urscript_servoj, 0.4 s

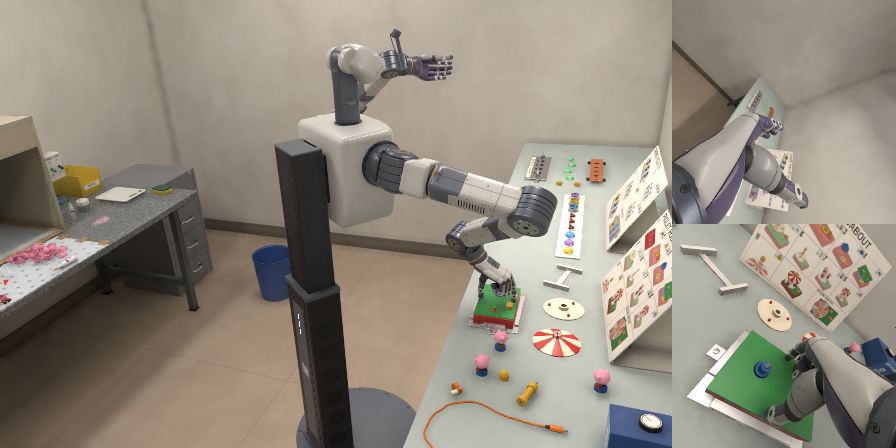R joints 74 55 -130 129 -159 90 -32, 352 -296 53, 1 0 -100, 65 -76 0, 55, tips 14 -1 124, 14 94 125, 6 44 74, -10 40 66, -21 39 59. L joints 87 49 -44 130 -140 96 -15, 538 185 662, 82 -57 3, -54 -76 36, 96, tips 15 12 123, 21 -106 124, 4 -106 125, -13 -107 122, -28 -104 102. Torso joints 792. Base. Camera -666 -1398 990, 38 82 -42, 89 -45 -8
servoj([1.2873, 0.9616, -2.2653, 2.2588, -2.7781, 1.5653, -0.5659]) # right
rq_move(110) # right
set_thumb([0.014, -0.001, 0.124]) # right
set_index([0.014, 0.094, 0.125]) # right
set_middle([0.006, 0.044, 0.074]) # right
set_ring([-0.010, 0.040, 0.066]) # right
set_little([-0.021, 0.039, 0.059]) # right
servoj([1.5167, 0.8505, -0.7601, 2.2763, -2.4497, 1.6834, -0.2601]) # left
rq_move(0) # left
set_thumb([0.015, 0.012, 0.123]) # left
set_index([0.021, -0.106, 0.124]) # left
set_middle([0.004, -0.106, 0.125]) # left
set_ring([-0.013, -0.107, 0.122]) # left
set_little([-0.028, -0.104, 0.102]) # left
set_torso([0.792])
set_base([0.000, 0.000, 0.0000])

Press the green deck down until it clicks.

servoj([1.2611, 0.9433, -2.2694, 2.2175, -2.7884, 1.5403, -0.5573]) # right
set_thumb([0.016, -0.001, 0.124]) # right
set_index([0.016, 0.094, 0.125]) # right
set_middle([0.006, 0.044, 0.075]) # right
set_little([-0.021, 0.039, 0.060]) # right
servoj([1.5152, 0.8515, -0.7604, 2.2775, -2.4506, 1.6826, -0.2594]) # left
set_torso([0.791])
set_base([0.000, 0.000, 0.0005])
